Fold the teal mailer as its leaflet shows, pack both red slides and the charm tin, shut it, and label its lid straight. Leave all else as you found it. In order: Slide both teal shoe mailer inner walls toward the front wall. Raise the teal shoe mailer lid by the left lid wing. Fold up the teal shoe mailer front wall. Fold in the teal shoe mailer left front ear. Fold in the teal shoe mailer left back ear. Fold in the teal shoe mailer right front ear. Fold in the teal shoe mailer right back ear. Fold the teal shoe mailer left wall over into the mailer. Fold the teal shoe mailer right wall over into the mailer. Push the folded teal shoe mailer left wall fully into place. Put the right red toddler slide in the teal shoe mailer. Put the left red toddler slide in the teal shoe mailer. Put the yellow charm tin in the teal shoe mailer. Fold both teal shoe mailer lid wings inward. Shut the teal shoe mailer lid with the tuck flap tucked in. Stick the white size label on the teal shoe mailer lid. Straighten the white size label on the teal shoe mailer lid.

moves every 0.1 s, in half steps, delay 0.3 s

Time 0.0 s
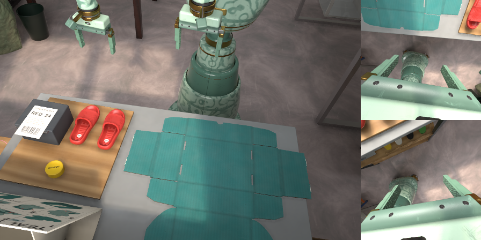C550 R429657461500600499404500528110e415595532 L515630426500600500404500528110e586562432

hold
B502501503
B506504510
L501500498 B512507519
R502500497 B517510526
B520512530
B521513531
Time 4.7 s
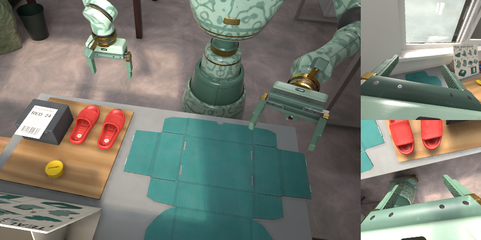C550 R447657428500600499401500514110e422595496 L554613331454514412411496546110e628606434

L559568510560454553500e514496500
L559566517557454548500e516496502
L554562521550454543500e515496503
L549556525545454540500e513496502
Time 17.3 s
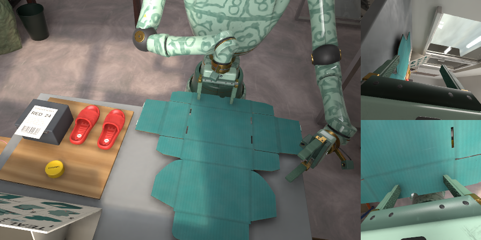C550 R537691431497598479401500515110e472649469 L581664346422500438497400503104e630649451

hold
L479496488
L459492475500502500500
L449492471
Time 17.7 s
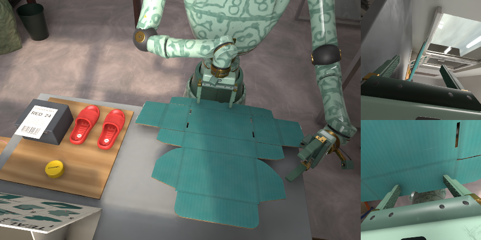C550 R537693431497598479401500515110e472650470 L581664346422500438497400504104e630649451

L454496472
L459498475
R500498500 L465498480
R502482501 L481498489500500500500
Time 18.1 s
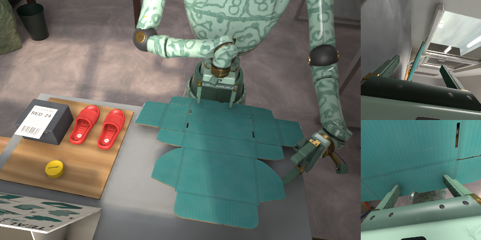C550 R537693431497598479401500514110e472650470 L572663341421500439497400504104e622645444

R502464501496502502500 L495498497
R504458498492502501500
R501460488486502502500
R495468459469502505500
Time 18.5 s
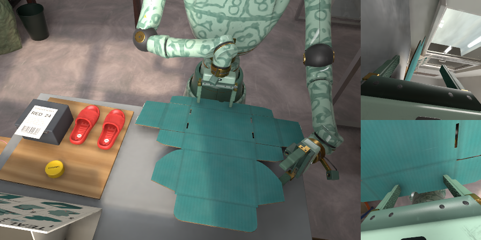C550 R537690431497598478401500515110e472649468 L566663337421500439497400504104e617642440

R493476431453500508500
R492480418444500509500
R490480414444500509500
R491488423453498508500
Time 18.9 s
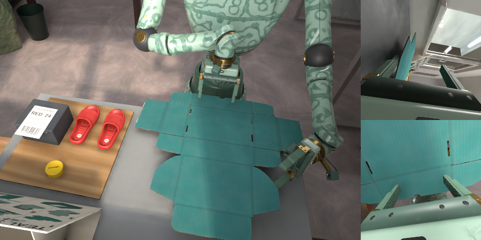C550 R537682425494592461401500516110e472647466 L566663337421500439497400504104e617642440

R495500438465498504500e493478478
R499516453480500503500
R500524466
R501522481
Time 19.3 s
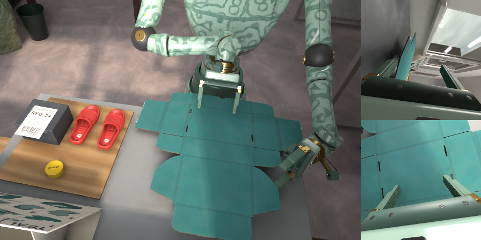C550 R535679407489571430401500516110e471643462 L566663337421500439497400504104e617642440

R501516496
R499514502
R499516502500500500500
R499520502
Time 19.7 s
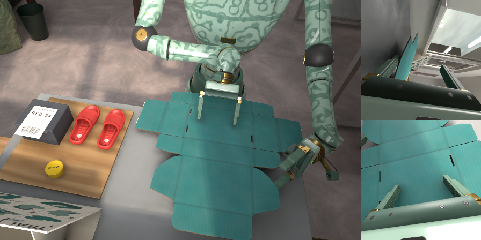C550 R536683401488567426401500516110e472642461 L566663337421500439497400504105e617642440

R500522503 L499498502497502500500
R499522504 L495490514483504503500
L491482530466510503500
L486468547453518501500
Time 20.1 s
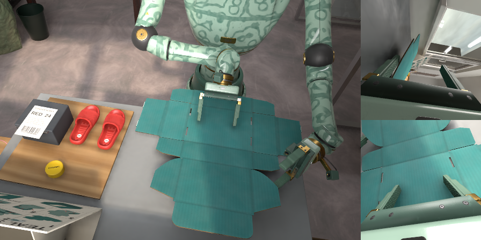C550 R536684400488565425401500516110e472643461 L566663337421500439497400504105e617642440

L482458556447526499497
L480456562444528497500
L484460564443530491496
L489468563443530487500
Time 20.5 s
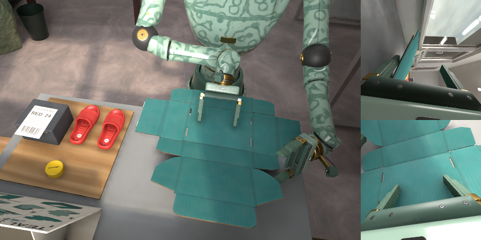C550 R536684400488564424401500516110e472643461 L565658345415484449499405532105e616644441

L495474563444530485494
L497482562446532483500
L503488561446532483493
L507494559446528483500
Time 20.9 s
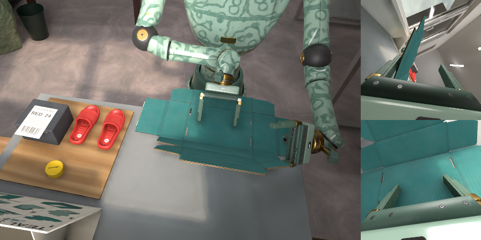C550 R536684401488564424401500516110e472643461 L562650359406476478502427569093e617642440

L510498559444526485492
L513504561443526487500
L514508559441524490491
L516516560439520493500
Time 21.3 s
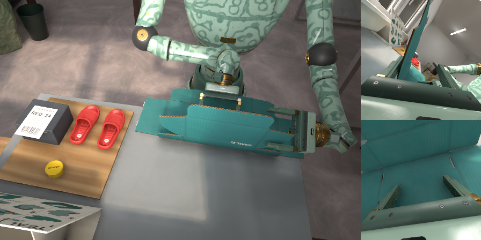C550 R536684401488564424401500516110e472643461 L563648372401486507512461591078e620641439

L516524563439518496491
L514530564440514499500
L512534563439512503494e500542552
L510542559439512506500
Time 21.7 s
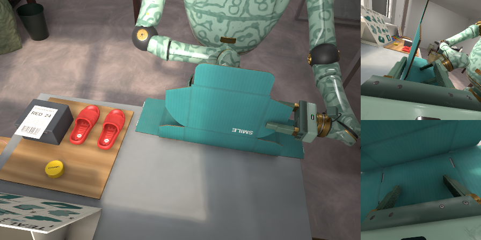C550 R536684401488564424401500516110e472643461 L566650386403502526526505597061e624646445

L509546553444514507497
L507538539455512505500
L506528526468510504500
L502516514483506503500
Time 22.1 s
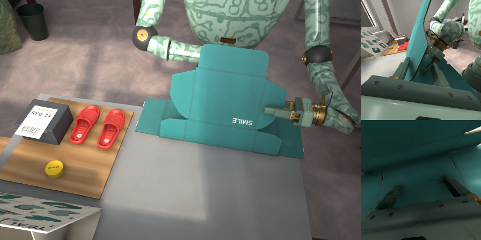C550 R536684401488564424401500516110e472643461 L569659400406514530533548581052e624654456

hold
hold
hold
hold
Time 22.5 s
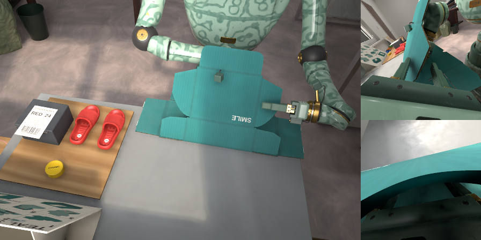C550 R536684401488564424401500516110e472643461 L570664405407518532536565567052e624656459

hold
L498502496
hold
L498502499
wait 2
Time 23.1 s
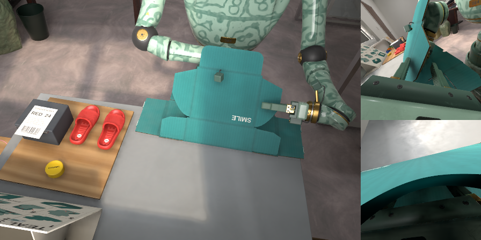C550 R536684401488564424401500516110e472643461 L570664404407518533536565567052e623656459

L497484480520494497505
L493466461541490495512
L491456444553488494500
L488452435561484494508e498468452
L487458429565482495500e491466454
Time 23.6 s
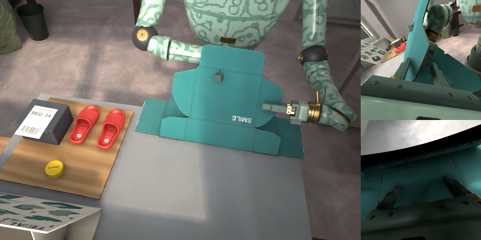C550 R536684401488564424401500516110e472643461 L569660401406515531534553578064e624654455

R498518503 L484468430565480495507e489468457
R496500502511500498500e495490494 L484476430564478499500
R494484501518500498500 L484484430562474503507
R488482496533500494500 L483490431561470504500
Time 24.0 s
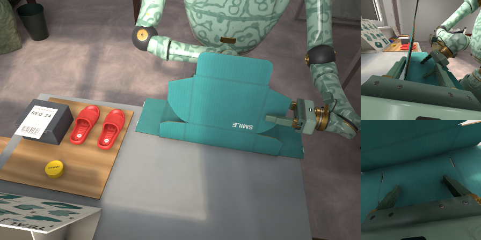C550 R536684401488564424401500516110e472643461 L566651386403505524524509597079e623646445

R484494498550500492500 L486496434560468506503
R482502497559500490500e496468470 L498502430558466505500
R483504496561500490500 L519510428557464506500
R482504497561500490500 L549512434549468508500
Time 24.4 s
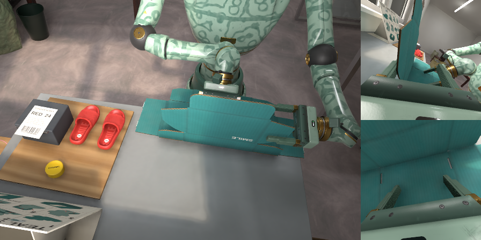C550 R533682400491581443401500516110e471639458 L563649371400494503505464593089e620643441

R484504501559500490500 L573512449537472504460
R489506502546500491500 L573510491522478493460
R493512503532500493500 L559506537510482483460
R498514503517500497500 L550502570504482473460
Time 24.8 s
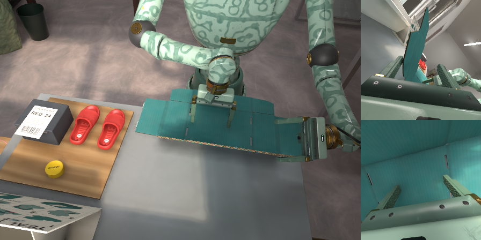C550 R529683399497599485401500516110e473632452 L572651357403494478488432573069e623642440

R499512502 L545502591503484468471
R499512502 L533510602502484467500
R499512502 L518522609502486467500
R499516502 L499534608502488470500e537518610
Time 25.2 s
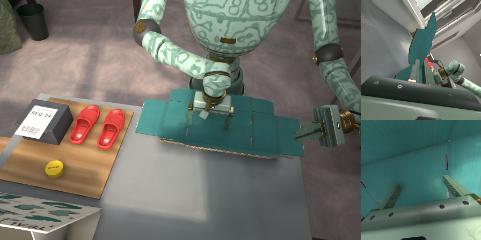C550 R528686399500600500401500516110e476631450 L585652369407514465465433565000e639653461

R499522502 L484544602501488471500e512518607
L478548597501488474500e499516605
L478550597501488474500e490512603
L476550596501488474500e477510604
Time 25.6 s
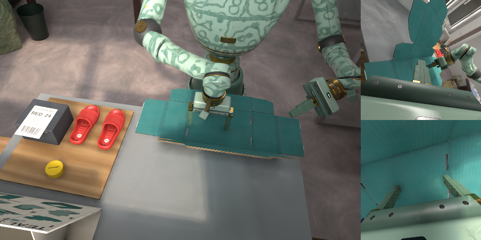C550 R528686399500600499401500516110e476631450 L585659393418536455443443559000e648657486

L473550596503488475500e461506607
L468556590503490478500e443504604
L462562581502490480500
L455566573501492481500
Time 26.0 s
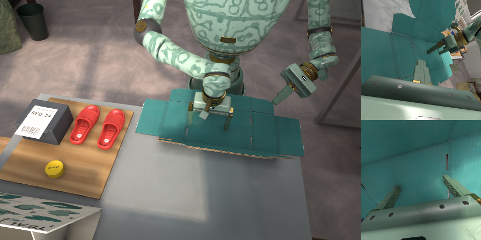C550 R528686399500600499401500516110e476631450 L580670415431551448427455552000e643659510

L452566571502494484500
L450566570500494486500
L451562561502494487500
L451554524503496490500
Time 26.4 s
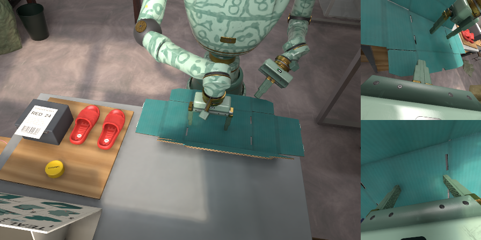C550 R528686399500600499401500516110e476631450 L570684433443560444419465546000e627656531

L456542483502498494500
L473524476501498498500
L491508489
hold
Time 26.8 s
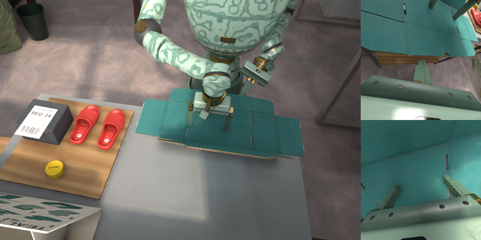C550 R528686399500600499401500516110e476631450 L560696439449565443415471543000e613654538

hold
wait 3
L501502498
hold
hold
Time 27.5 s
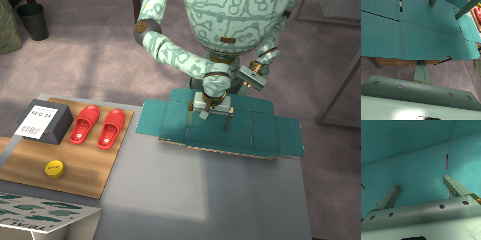C550 R528686399500600499401500516110e476631450 L558697438450565443414471543000e611655537

hold
L500500497e511502495
Le546510481
Le573514466
Le579512458
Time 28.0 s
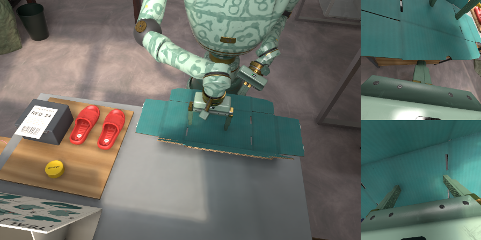C550 R528686399500600499401500516110e476631450 L559697438450565443414471543000e613655536

Le576510451
Le573506446
L498500499e568502443
Le563500439
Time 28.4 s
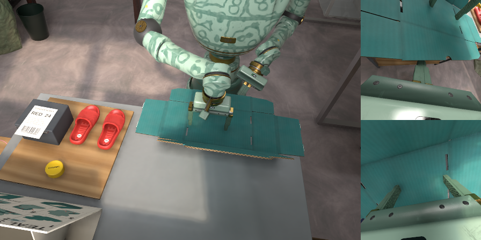C550 R528686399500600499401500516110e476631450 L559697438450565443414472543000e629658528

L499494492e545502444
L495480477503502500500
L493458473508500499500
L496436482516500499500
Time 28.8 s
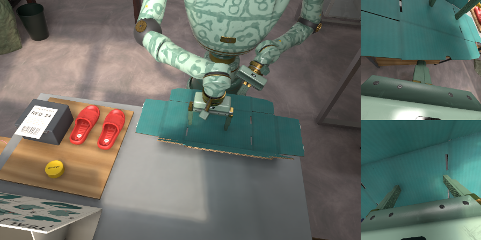C550 R528686399500600499401500516110e476631450 L559696437450565442414472543000e641658515

L495428479524500497500
L493430468533500494500e448526414
L491438454535500493500e437524391
L489448440528502495500
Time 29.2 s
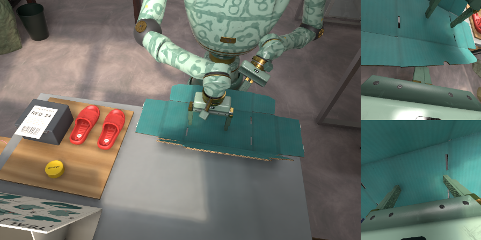C550 R528686399500600499401500516110e476631450 L558684433451571450414468539000e637661507

L487466429518502498500
L486486419
L487508422503500500500
L488524435
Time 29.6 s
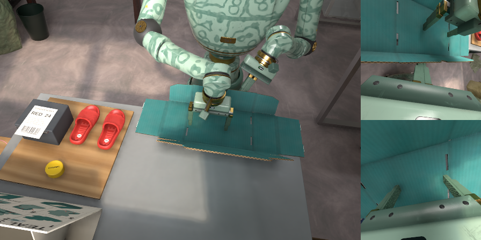C550 R528686399500600499401500516110e476631450 L556673421453582466413464532000e625664485

L505520469502500501500
L532500520505502503500
L560494553511502505500
L575490571517504507500e572494554
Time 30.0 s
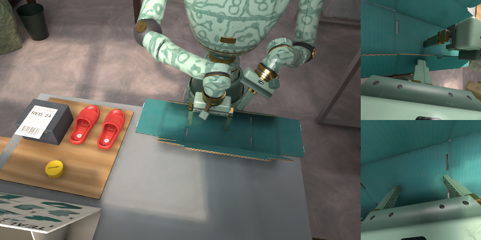C550 R528686399500600499401500516110e476631450 L554676410453582469413462532000e622663476

L586500562516506509500e580486560
L595518536512506514500e585478563
L590528515510506514500e571476556
L574526506509504511500e550480540
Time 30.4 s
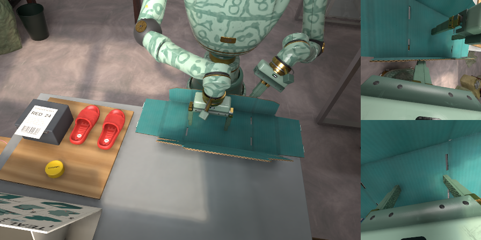C550 R528686399500600499401500516110e476631450 L570674422448582478416455531000e637661487

L545516503505502506500
L520508500
hold
L500502497500500500500
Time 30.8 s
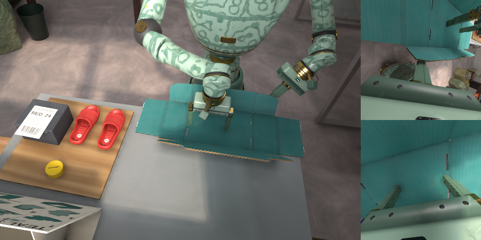C550 R528686399500600499401500516110e476631450 L585679425440578484422446530000e649657496

hold
hold
L493490473503502502500
L485482442505502506500
L478482428507504510500e483498417
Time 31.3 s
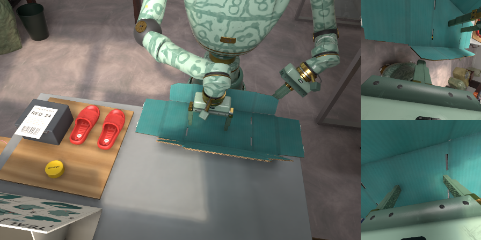C550 R528686399500600499401500516110e476631450 L586680425440578484422446530000e649657496

L467484425512504514500e470498415
L449486437515502510500e462496416
L433490457517502504500e455496426
L421496483515500496500e451500445
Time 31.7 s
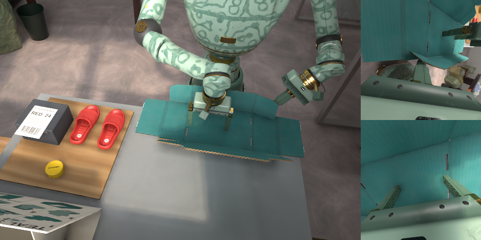C550 R528686399500600499401500516110e476631450 L581676410433574491427438529000e646657479

L418504505510498490500e450504464
L424514527504496483500e458510487
L437520544499494477500e463512503
L455524549496496478500e474514513
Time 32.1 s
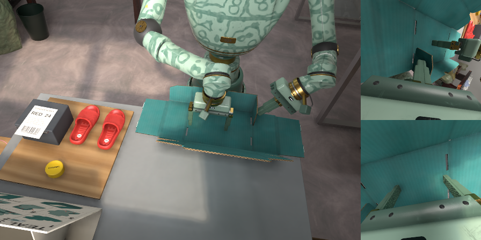C550 R528686399500600499401500516110e476631450 L564675406435576499426437522000e635656466

L478522541497498483500e486512517
L517504510500500497500
L554484480499502509500
L581472462498502516500
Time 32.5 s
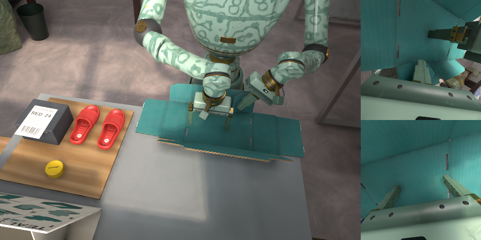C550 R528686399500600499401500516110e476631450 L555680416448585496416450521000e629659467

L589468451497504518500e558480502
L576470429486506520500e530486499
L553472405472506522500e501494491
L537474389464506523500e480500480
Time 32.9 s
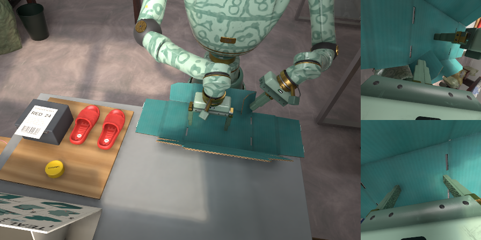C550 R528686399500600499401500516110e476631450 L570674409440580496422442523000e641655468

L528478382459506523500e463502469
L520482379462506519500e456494454
L516488381468504517500e457482440
L512496380480502510500e457464423
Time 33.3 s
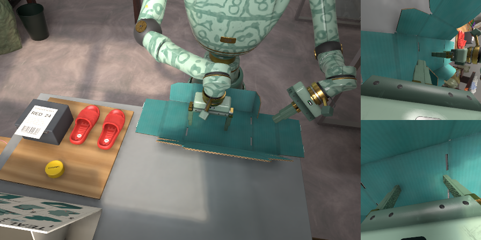C550 R528686399500600499401500516110e476631450 L580668386426565481434438542000e637654464

L504508385490500503500
L493530409
L485552438
L478564472
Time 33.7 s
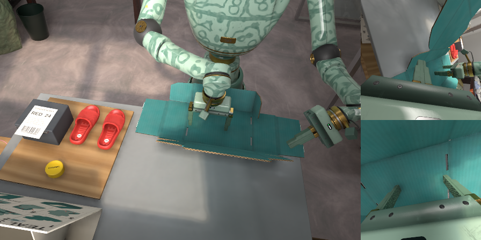C550 R528686399500600499401500516110e476631450 L583667361420554474442439554000e628647447

L477562505501498498500
L483534542508496496500
L491496567516496492500
L491476582526496487500
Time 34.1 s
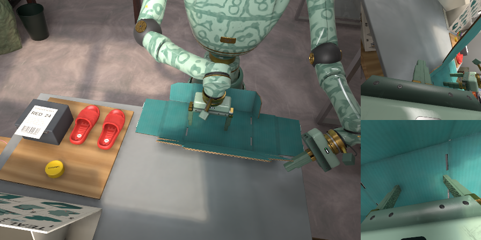C550 R528686399500600499401500516110e476631450 L579679354420554474441439554000e622642441

L483470586535496486500
L462474581535498486500
L443480570531498488500e495506507
L425492547521498488500
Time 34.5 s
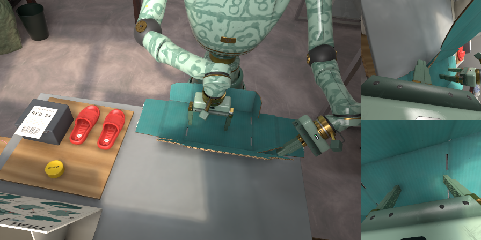C550 R528686399500600499401500516110e476631450 L577675371426565481434436540000e628650452

L413502526511498488500
L413516502503496485500
L423526484498496482500
L452518485498498486500
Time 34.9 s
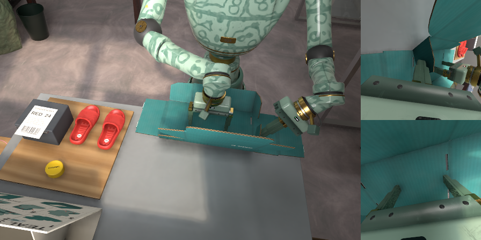C550 R528686399500600499401500516110e476631450 L561673382433574490427438529000e624652452

L483506493
hold
hold
hold
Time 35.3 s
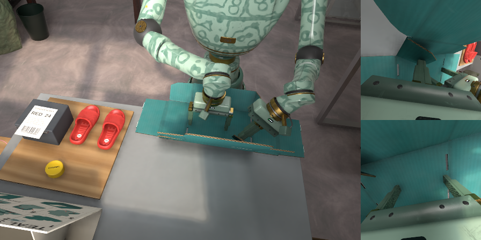C550 R528686399500600499401500516110e476631450 L551676380441580488421445528000e616650449

L484518484499498492500
L477528474498496486500
L508510481503498492500
L549486493508500503500
